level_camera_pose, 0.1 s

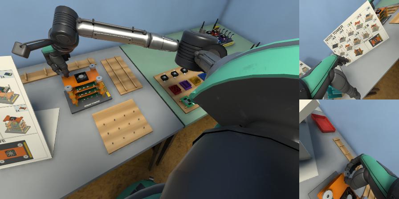R -275 362 391, -1 100 1, -81 -2 58, 13, tips 14 31 124, 24 60 126, 6 58 124, -10 43 56, -22 42 51. L -494 269 -116, 0 100 0, 29 0 -96, 96, tips 15 12 123, 21 -106 124, 4 -106 125, -13 -107 122, -28 -104 102. Base. Head -46 46. Camera 482, 7 78 62, 100 -9 0
R431591348499600501419498558013t500500500i500500500m500500500r500500500l500500500 L376567221500600500529500404096t500500500i500500500m500500500r500500500l500500500 B500500500 E500500

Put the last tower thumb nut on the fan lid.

R431590347499600501414498551000t501501500
